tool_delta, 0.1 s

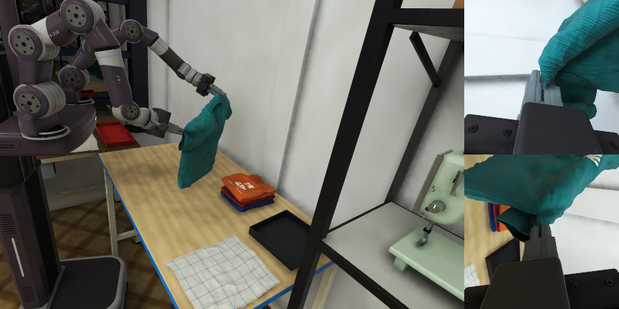R -163 361 968, 65 45 62, 18 -87 45, 2. L -15 274 1265, 87 36 -33, -33 93 13, 6. Base. Camera 711, 5 41 91, 99 -11 0

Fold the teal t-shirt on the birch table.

R508491520502496503498 L493496536499499500497 B500500500
